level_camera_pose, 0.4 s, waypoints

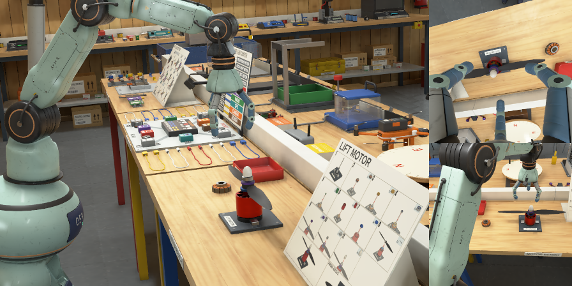R 6 401 1746, -1 100 1, 48 0 88, 100, tips 0 -61 147, 49 28 147, -49 28 147. Base. Camera 662, -2 25 97, 100 6 0
R501600687499600501548500588100t500500500i500500500m500500500 B500500500

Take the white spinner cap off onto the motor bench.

R513611683499600500569501573086t500505500i498499500m503499500
